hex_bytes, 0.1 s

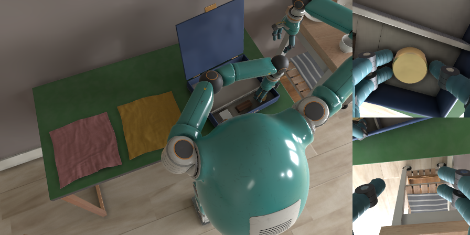R 449 930 825, 0 100 0, -31 0 95, 61, tips 0 -40 145, 12 39 147, -12 39 146. L 392 1114 672, -2 100 0, 71 2 70, 42, tips 0 30 145, 12 -29 147, -12 -30 147. Base. Camera 1151, -2 90 45, 100 2 0

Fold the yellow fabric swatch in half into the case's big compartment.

800800800800800800822800800800800800800800800800800800800800800800A1F800800800800800800800800800800800800
